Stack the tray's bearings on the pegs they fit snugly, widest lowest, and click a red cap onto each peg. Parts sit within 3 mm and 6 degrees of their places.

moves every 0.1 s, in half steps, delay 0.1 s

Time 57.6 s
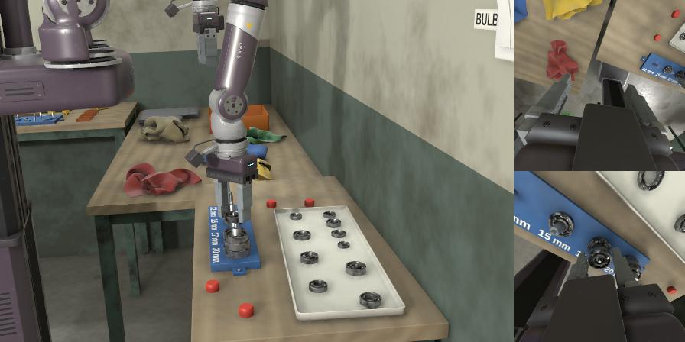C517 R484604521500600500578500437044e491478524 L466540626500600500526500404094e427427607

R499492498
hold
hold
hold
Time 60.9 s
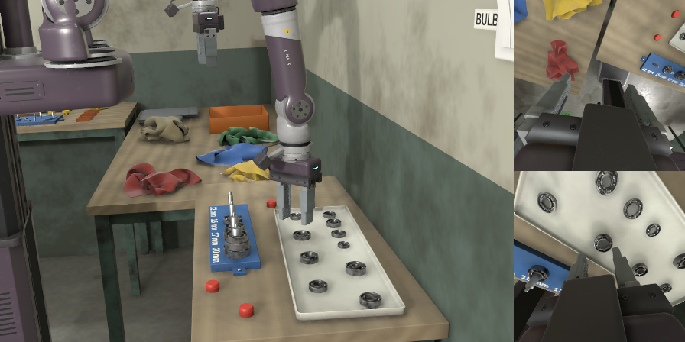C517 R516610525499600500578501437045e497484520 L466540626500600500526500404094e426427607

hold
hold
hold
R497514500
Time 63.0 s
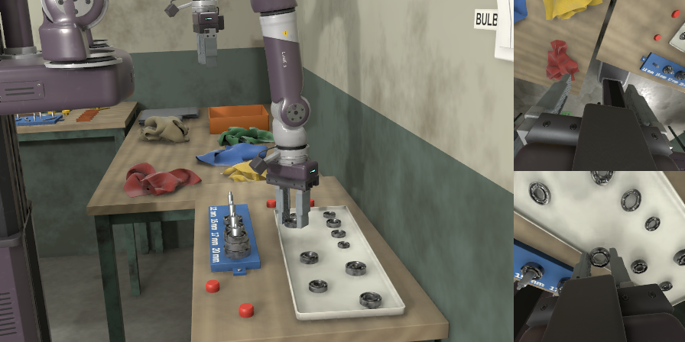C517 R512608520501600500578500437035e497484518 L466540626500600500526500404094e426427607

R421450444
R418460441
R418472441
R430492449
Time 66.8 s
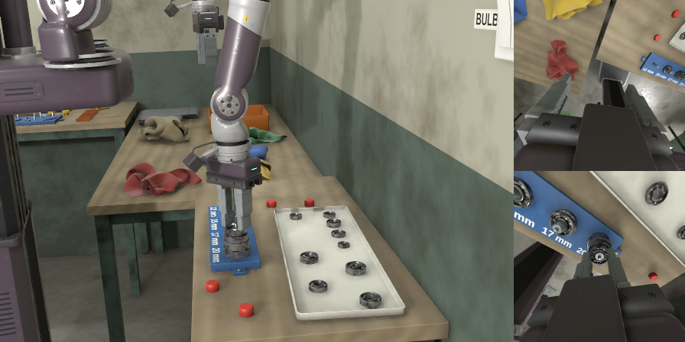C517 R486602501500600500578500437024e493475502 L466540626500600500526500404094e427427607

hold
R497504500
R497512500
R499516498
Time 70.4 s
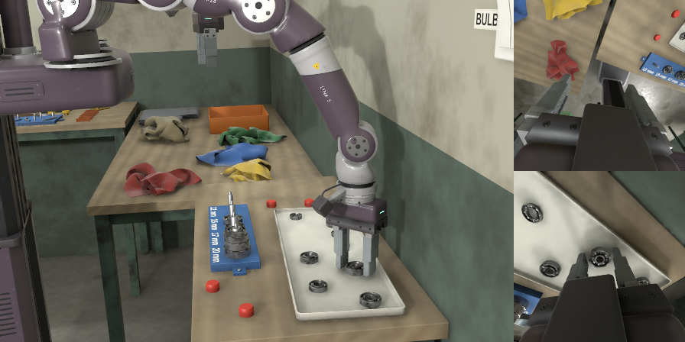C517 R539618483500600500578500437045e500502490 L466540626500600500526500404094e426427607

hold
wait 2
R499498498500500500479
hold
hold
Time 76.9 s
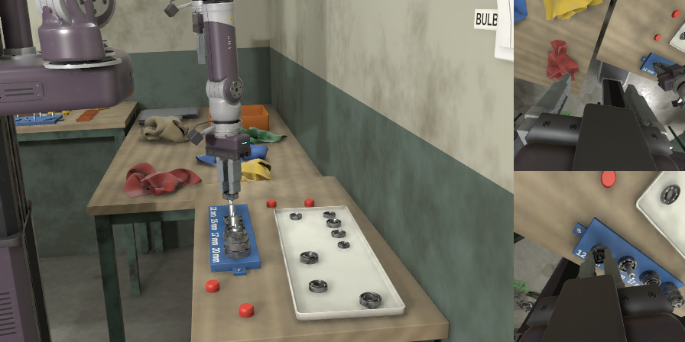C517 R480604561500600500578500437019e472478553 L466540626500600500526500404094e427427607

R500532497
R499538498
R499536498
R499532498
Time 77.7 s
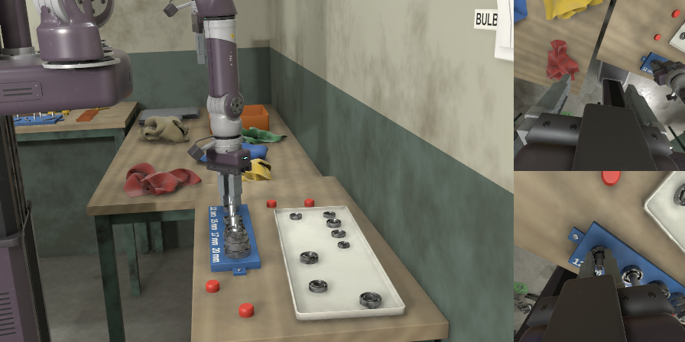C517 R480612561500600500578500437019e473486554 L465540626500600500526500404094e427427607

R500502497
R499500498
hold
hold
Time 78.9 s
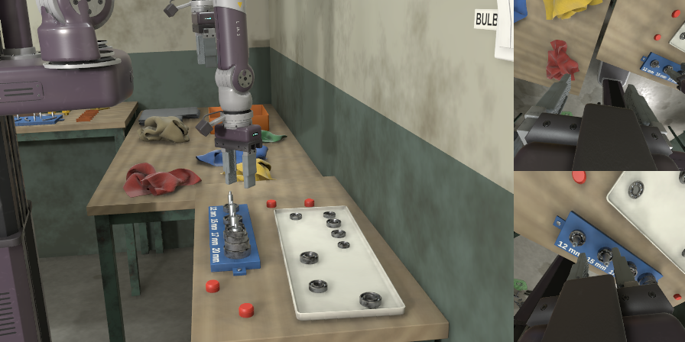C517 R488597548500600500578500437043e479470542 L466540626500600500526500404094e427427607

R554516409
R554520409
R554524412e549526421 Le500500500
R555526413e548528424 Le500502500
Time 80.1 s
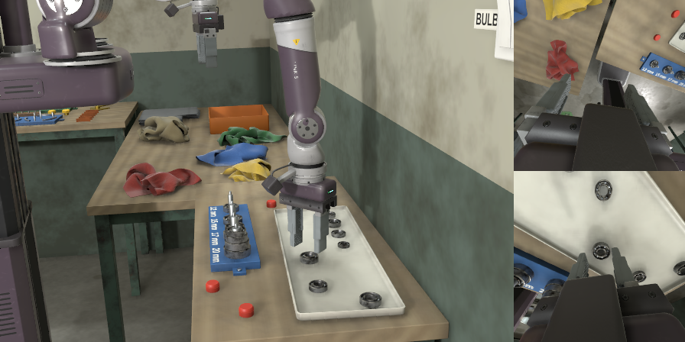C517 R519612497500600500578501437043e502487498 L466540625500600500526500404094e426428607

hold
R497500500 Le495508497
R497512500
R499524498
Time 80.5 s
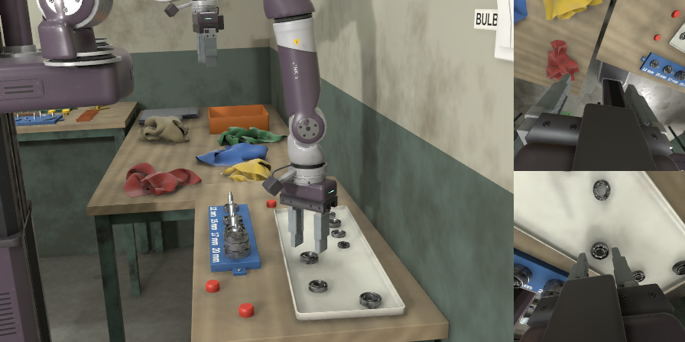C517 R519612497500600500578500437043e502487498 L466540626500600500526500404094e426428606

R500524500
R498518501
R498508501
hold
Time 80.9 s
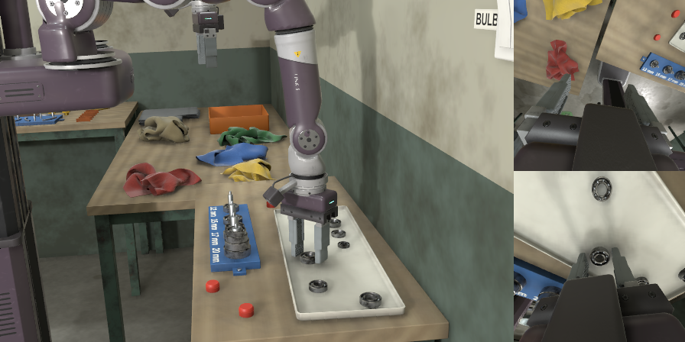C517 R519617497500600500578500437043e502492498 L466540626500600500526500404094e425429606

R497498500
hold
R497498500500500500479
hold
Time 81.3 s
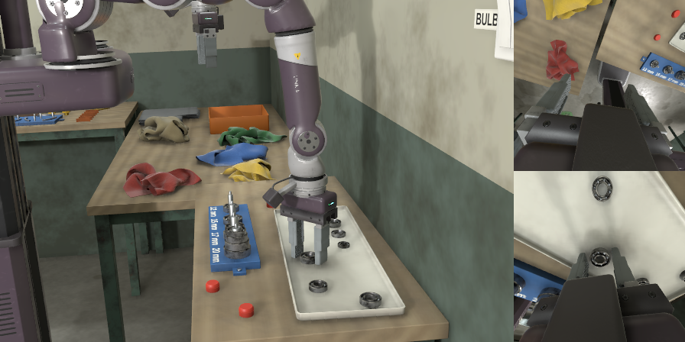C517 R519618497500600500578500437043e502492498 L466540626500600500526500404094e425429606

hold
hold
R498496501
R492478507
R483458517
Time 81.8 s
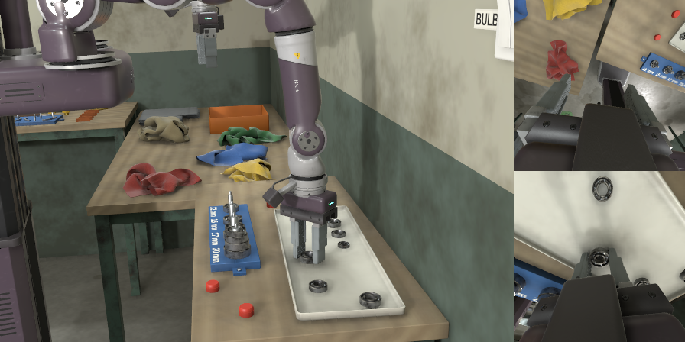C517 R519617497500600500578500437033e502492498 L466540626500600500526500404094e425429606

R467454539
R453458556
R446462562
R443466565
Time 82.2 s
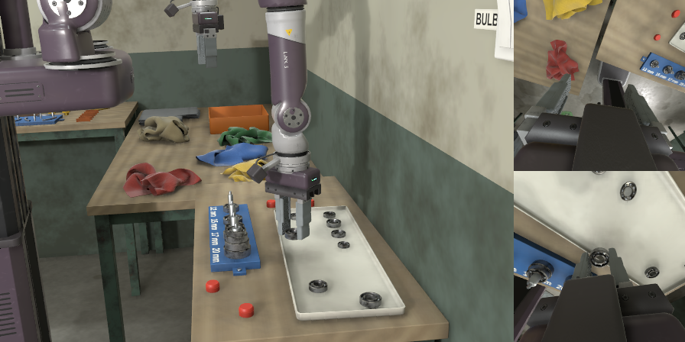C517 R511608506500600500578500437033e501482505 L466540626500600500526500404094e425429606

R443472565
R444476567
R442480568
R442484568
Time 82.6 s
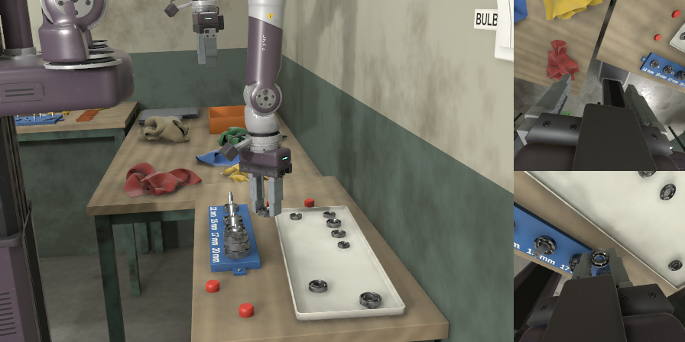C517 R499602521500600499578499437033e497475519 L466540626500600500526500404094e425429606

R439488568
R441492566
R449500560
R458506549
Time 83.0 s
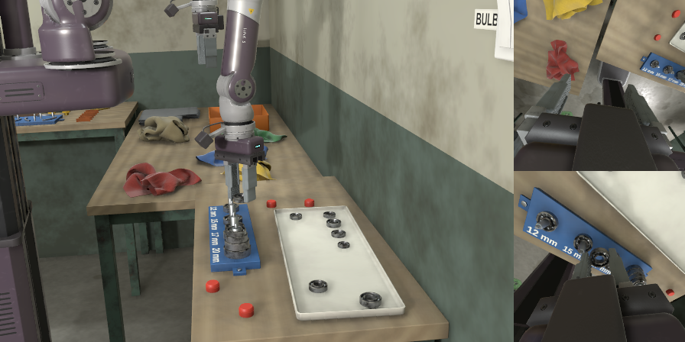C517 R486600536500600499578499437033e489473536 L466540626500600500526500404094e425429606

R475506526
hold
hold
hold
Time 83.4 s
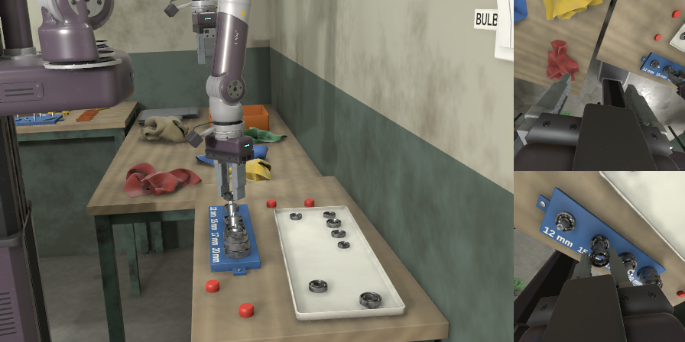C517 R482601541500600500578500437033e485474544 L466540626500600500526500404094e425429606

R499498498
hold
R497504500
R499514498
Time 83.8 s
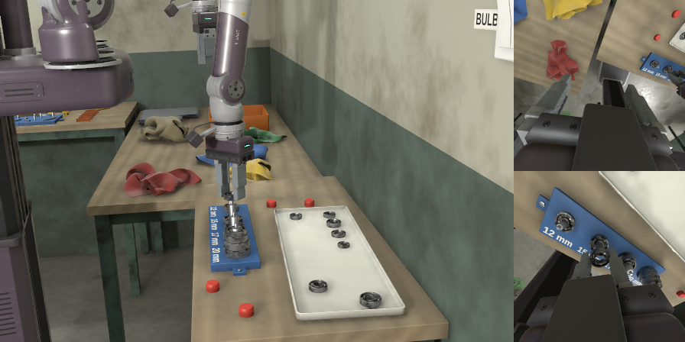C517 R482601541500600500578500437033e485474544 L466540626500600500526500404094e425429606

R499520498
R499518498
R499514498
R499512498
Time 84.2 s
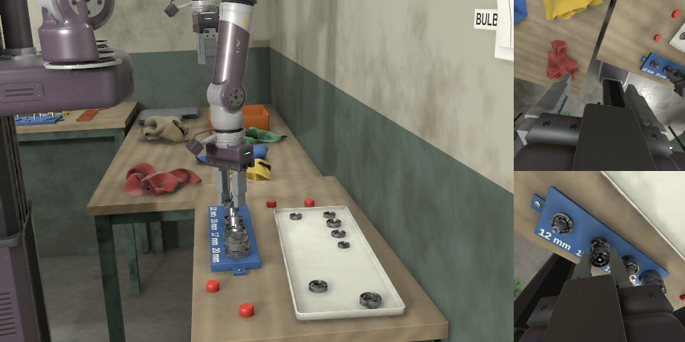C517 R482605541500600500578500437033e486478544 L466540626500600500526500404094e425429606

R499510498
hold
hold
hold
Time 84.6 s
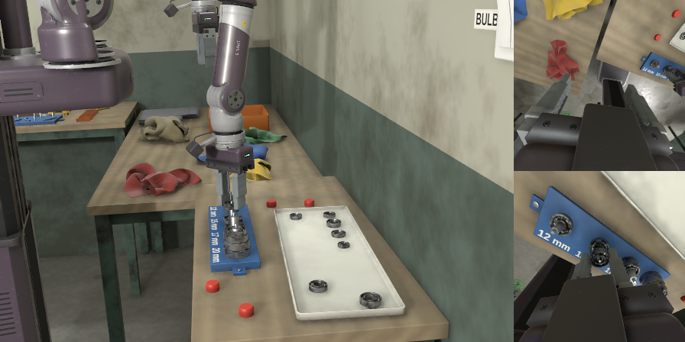C517 R482606541500600500578500437033e486479544 L466540626500600500526500404094e425429606

R499506498500500500510
R499506498500500500506
hold
hold
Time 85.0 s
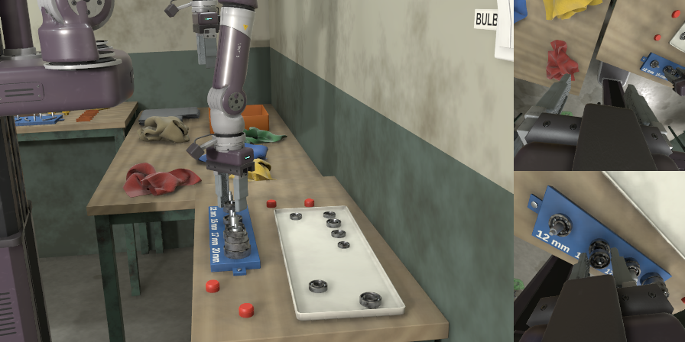C517 R482607541500600500578500437039e486480544 L466540626500600500526500404094e425429606

R497488500
R499474498
R499472498
hold
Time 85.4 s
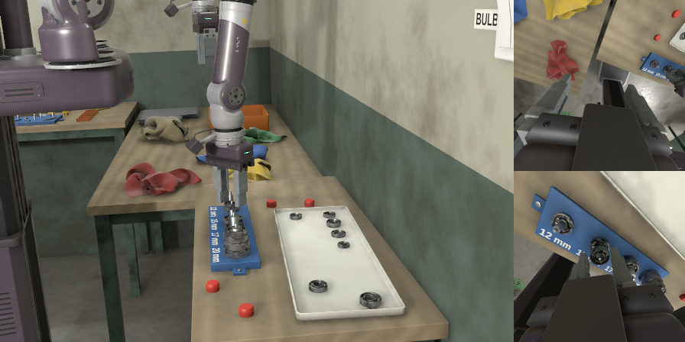C517 R482603541500600500578500437039e486477544 L466540626500600500526500404094e425429606

hold
hold
hold
R499498498500500500483
hold
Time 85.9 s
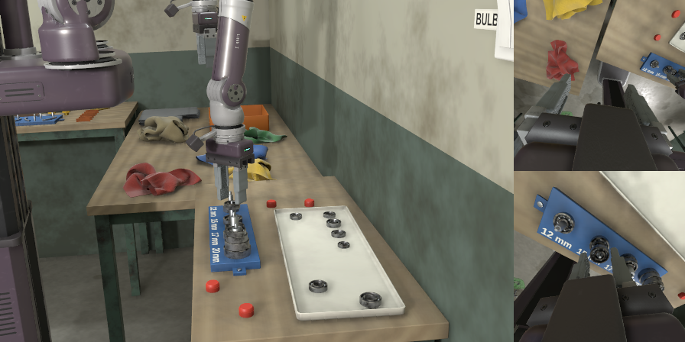C517 R482603541500600500578500437039e485476544 L466540626500600500526500404094e425429606

hold
hold
R499500498
R499508498
R499518498
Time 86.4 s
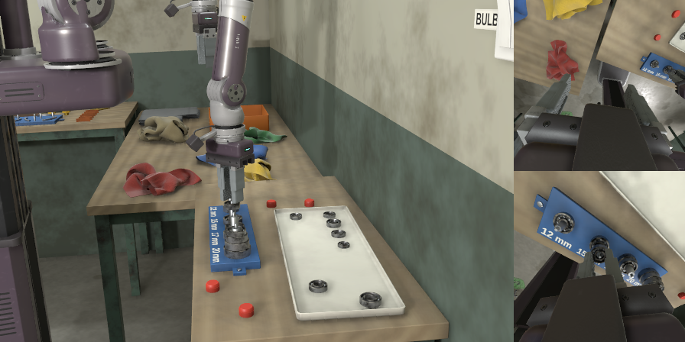C517 R482603541500600500578500437022e485476544 L466540626500600500526500404094e425429606

R499530498
R499542498
R499542498
R499534498
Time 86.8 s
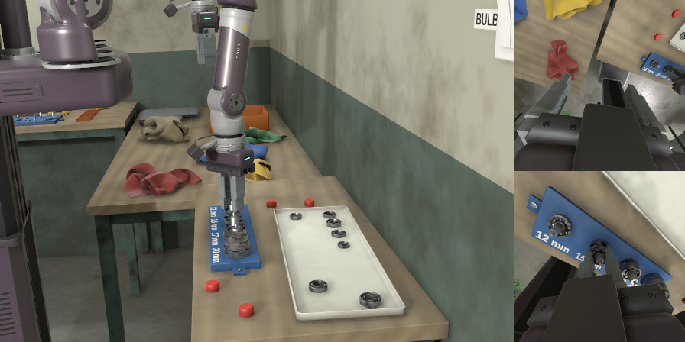C517 R482608541500600500578500437022e486481545 L465540626500600500526500404094e425429606

hold
hold
R499510498
R499502498500500500500
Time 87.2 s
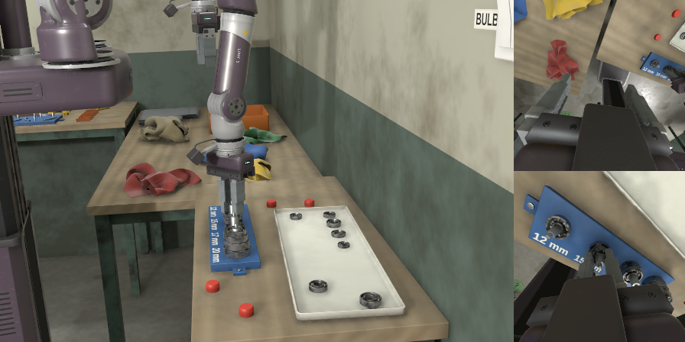C517 R482609541500600500578500437022e487483545 L465540626500600500526500404094e425429606

R499500498
hold
hold
R497498497
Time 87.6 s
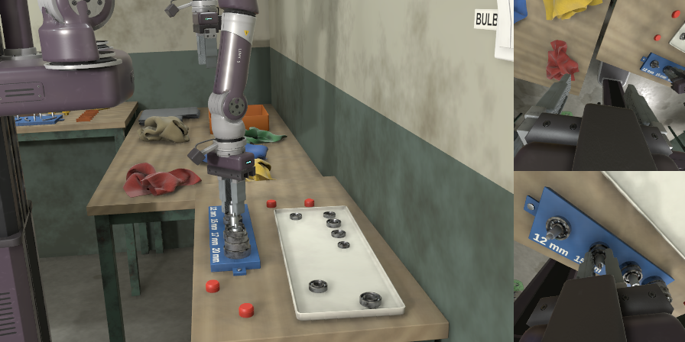C517 R482609541500600500578500437022e486483545 L466540626500600500526500404094e425429606

hold
hold
hold
R505458488500500500521
R513420473
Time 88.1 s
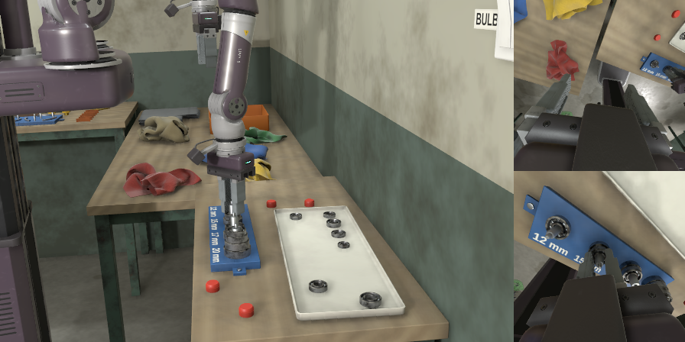C517 R482608541500600500578500437024e486483545 L466540626500600500526500404094e425429606

R531432447
R548460424
R558482414500498500500
R559496410 L500500497
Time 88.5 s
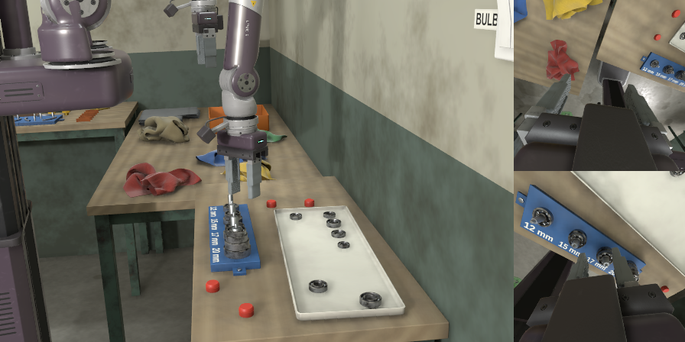C517 R491596528500600500578500437043e490469531 L466540626500600500526500404094e425429606

R559504410
R558510411
R556514412499498498500
R559514412
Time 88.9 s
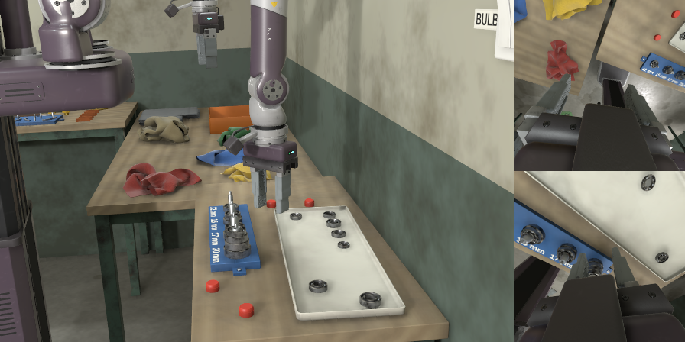C517 R504598508500600500578500438043e496470510 L466540626500600500526500404094e425429606

R561516411
R561518411500498500500
R559522410
R558524411
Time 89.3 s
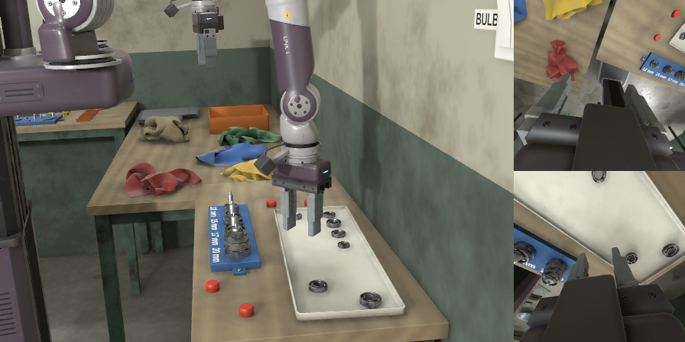C517 R517602489499600501579501439043e499476494 L466540626500600500526500404094e425429606

R556524412
R556524412499498498500
R556524412
R555524413
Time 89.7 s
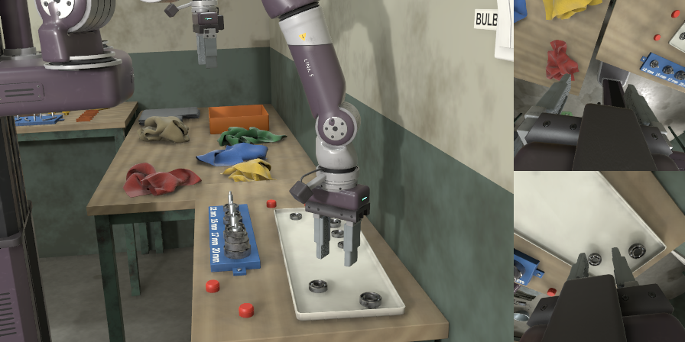C517 R530608470499600501580501439043e499487481 L466540626500600500526500404094e425429606

R545520427497498497500
R534516444
R519506470
R505500490
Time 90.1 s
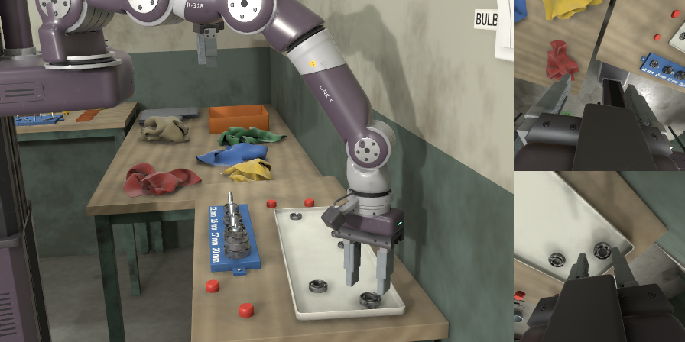C517 R539612456499600501580501440043e498501473 L466540625500600500526500404094e425429606

hold
hold
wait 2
R498498501
R500496503
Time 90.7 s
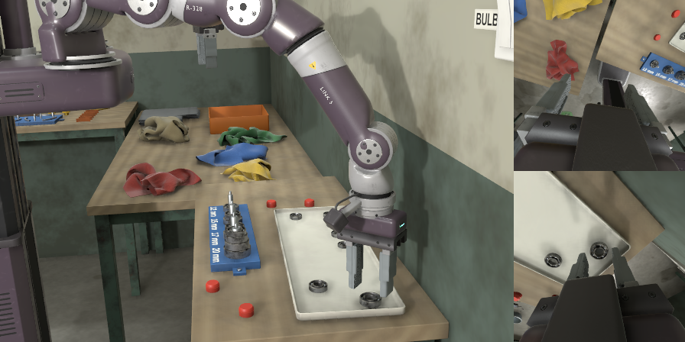C517 R540612455500600500580500440043e497502472 L466540626500600500526500404094e425429606

hold
hold
hold
R497512503
R497526503
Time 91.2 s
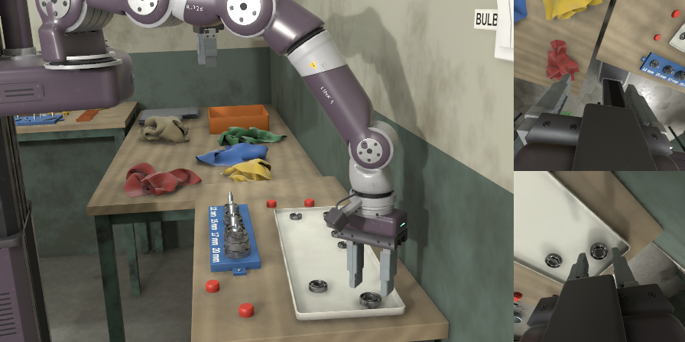C517 R540612455500600500580500440043e498502473 L466540626500600500526500404094e425429606

R498524501
R497516500
R497508500
hold
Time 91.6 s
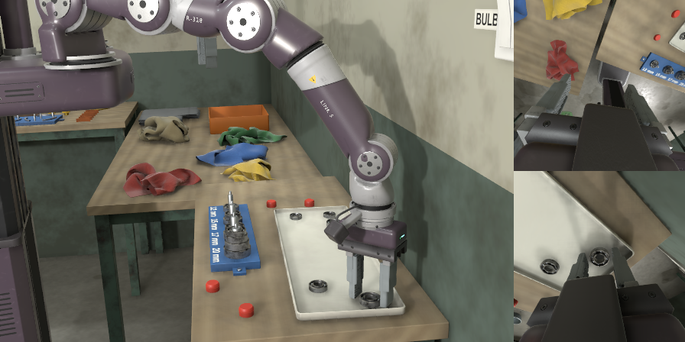C517 R540618456500600500580500440043e497508473 L466540626500600500526500404094e425429606

R498496501
hold
hold
hold
R498498501500500500479
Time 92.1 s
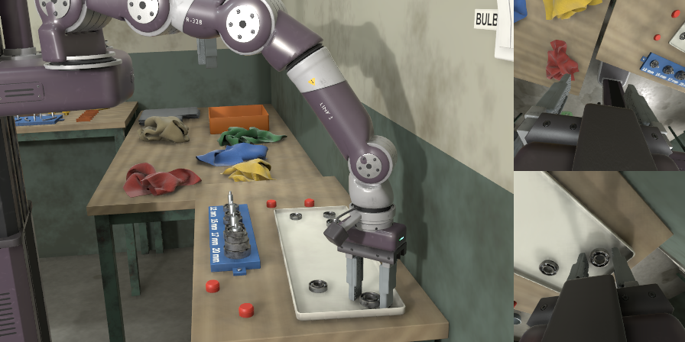C517 R540618456500600500580500440043e497508473 L466540626500600500526500404094e425429606

hold
hold
hold
R494486505
R486468515
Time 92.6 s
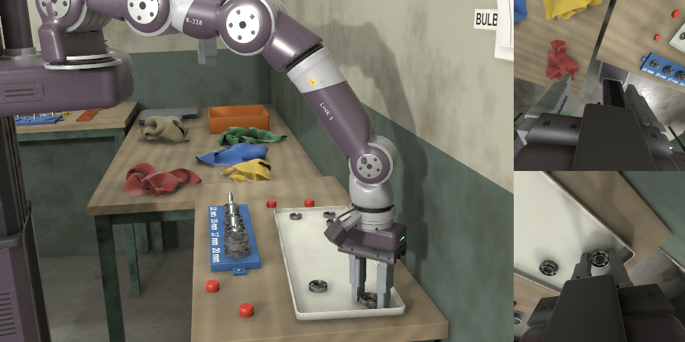C517 R540618456500600500580500440034e497508473 L466540626500600500526500404094e425429606

R472458532
R452458554
R438462569
R435468574501502502500
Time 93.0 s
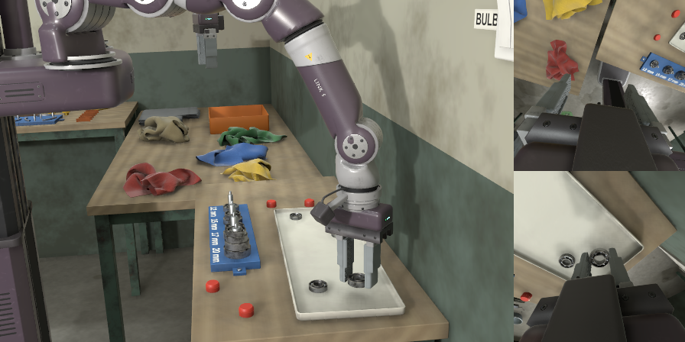C517 R534611462501600500580499440034e498494476 L466540625500600500526500404094e425429606

R435472574
R433476576
R433478576501502502500
R433480576
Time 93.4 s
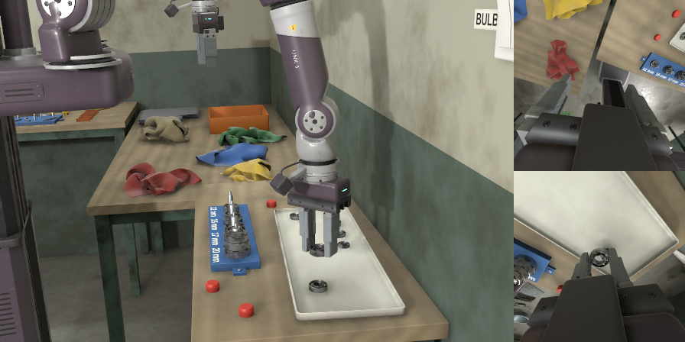C517 R520605479501600500580499439034e499481484 L466540626500600500526500404094e425429606

R432482574
R433484576
R433486576501502502500
R433488576
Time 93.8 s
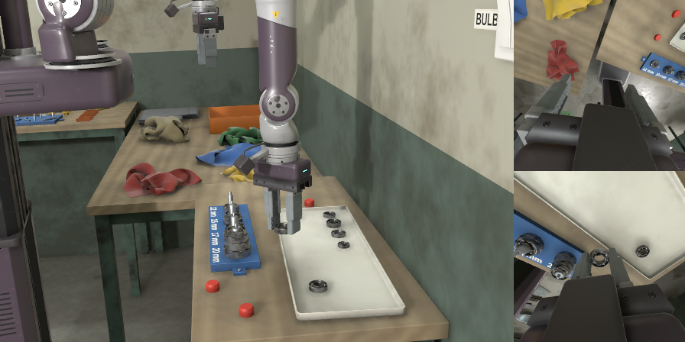C517 R506601495501600500579499439034e498474497 L466540626500600500526500404094e425429606

R433492579
R432496577
R438500569501502502500
R449504557
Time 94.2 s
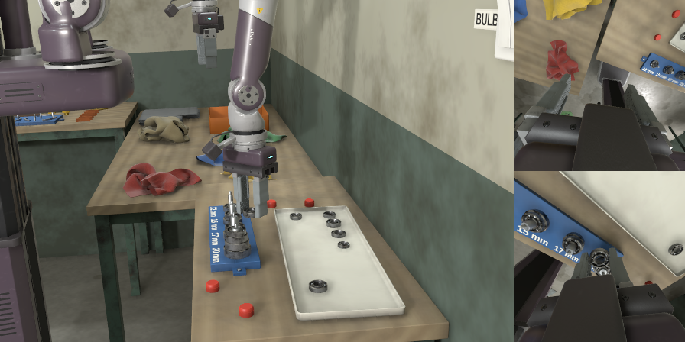C517 R491599512500600500578499438034e495472514 L466540626500600500526500404094e425429606

R464506538
R485504516
hold
R499500498
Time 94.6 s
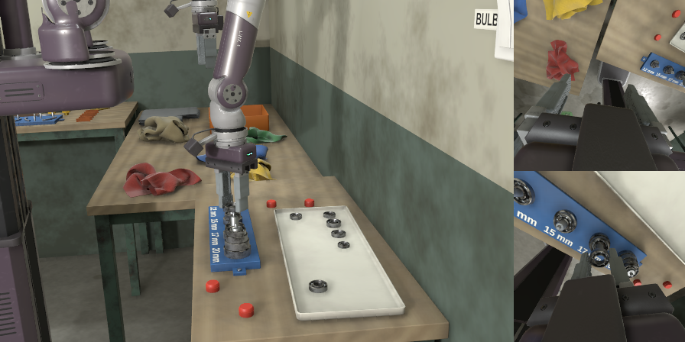C517 R484600521500600500578500437034e492474524 L466540626500600500526500404094e425429606

hold
R497504500
R499514498e512518505 Le500502500
R499520498
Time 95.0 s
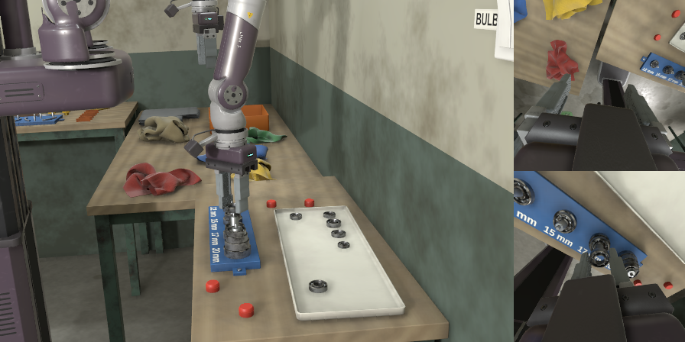C517 R484601521500600500578501437034e492474524 L466540626500600500526500404094e425429606

R499518498
R499514498
R499512498
R497510500
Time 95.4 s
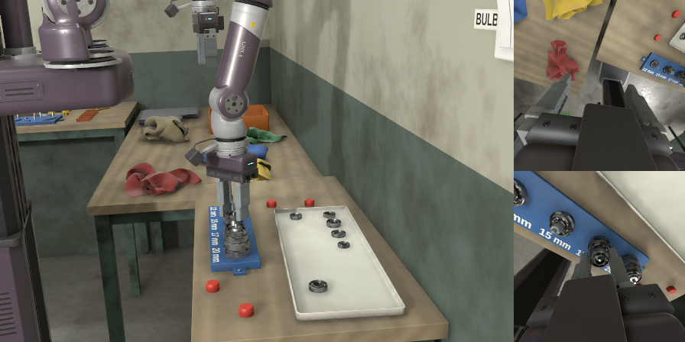C517 R484605521499600500578501437034e494479525 L466540626500600500526500404094e425429606

hold
hold
R499510498
R499516498
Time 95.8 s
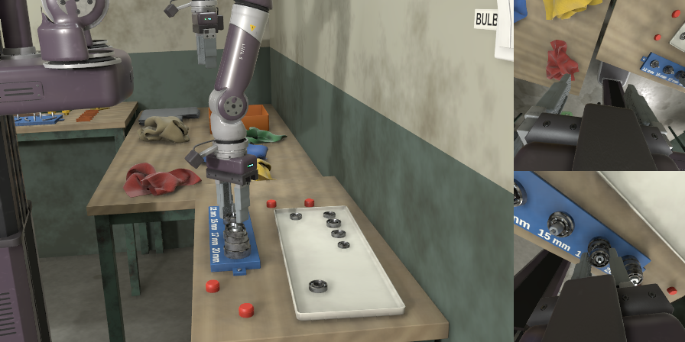C517 R484605521500600500578500437034e495479525 L466540626500600500526500404094e425429606

R497524500
R497528500
R499520498
hold
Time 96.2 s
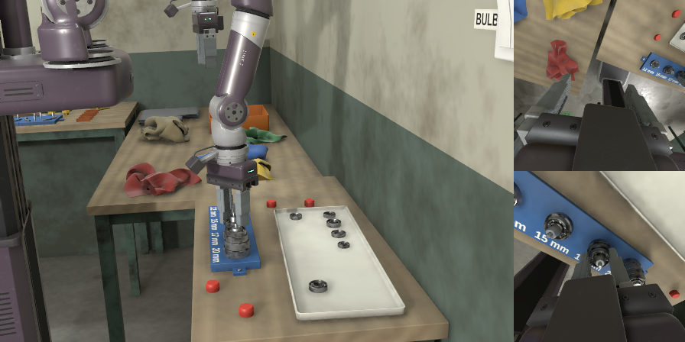C517 R484609521500600500578500437034e495483525 L466540626500600500526500404094e425429606

R499504498
R499498498
hold
hold
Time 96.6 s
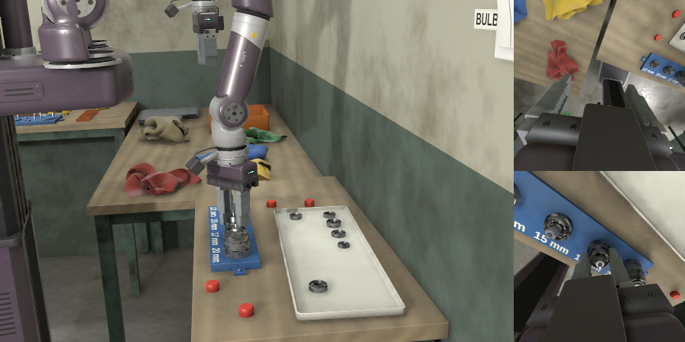C517 R484609521500600500578500437034e495483525 L466540626500600500526500404094e425429606

hold
hold
R499498498500500500510
R499498498500500500507
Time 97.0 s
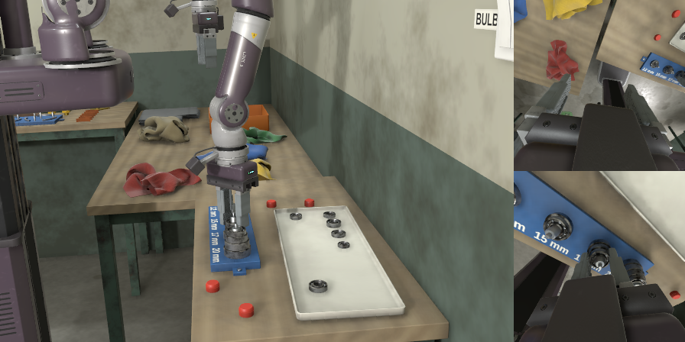C517 R484609521500600500578500437034e495483525 L466540626500600500526500404094e425429606

hold
hold
R499492498
R503458500
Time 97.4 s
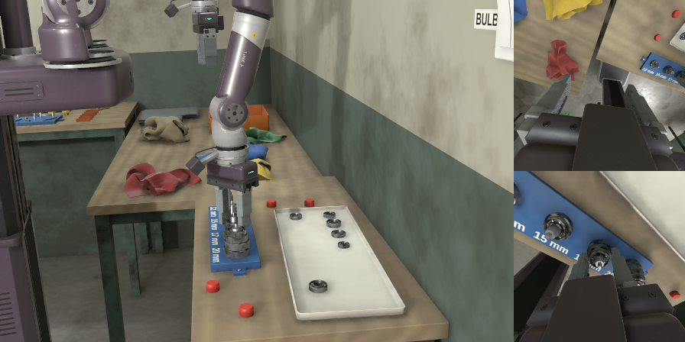C517 R484609521500600500578500437041e495483525 L466540626500600500526500404094e425429606

R512428505
R539436514
R564458522
R579486527
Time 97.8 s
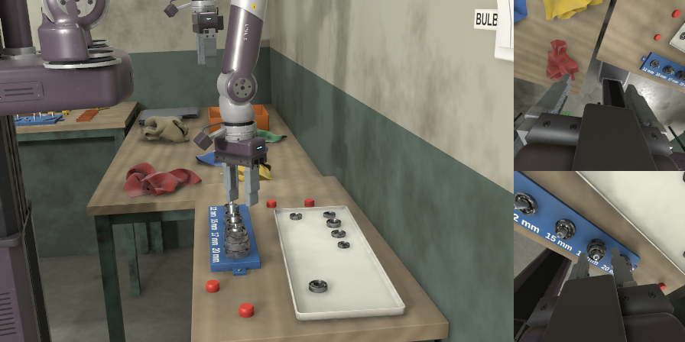C517 R490596523500600500578500437041e492470524 L466540626500600500526500404094e425429606

R586508529
R584522531
R581526530
R580530529
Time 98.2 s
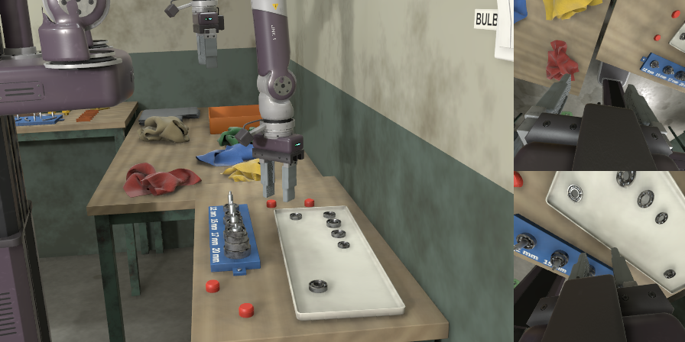C517 R509599530499600500578501437041e494472525 L466540626500600500526500404094e425429606

R579536527500500497500
R577538526
R575538526
R565534523
